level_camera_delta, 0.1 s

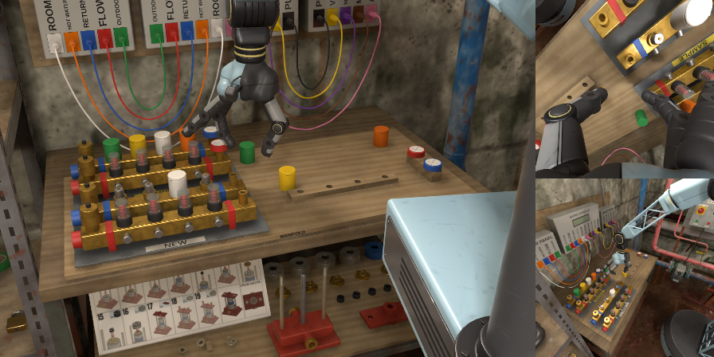R -50 496 1064, -5 100 2, -92 -6 38, 58, tips 0 -42 176, 30 124 158, 0 40 178, -30 122 159. Camera 630, -1 48 88, 100 2 0

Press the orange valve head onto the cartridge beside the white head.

R556500540500500500503t500498500i500500500m500501500r500502498
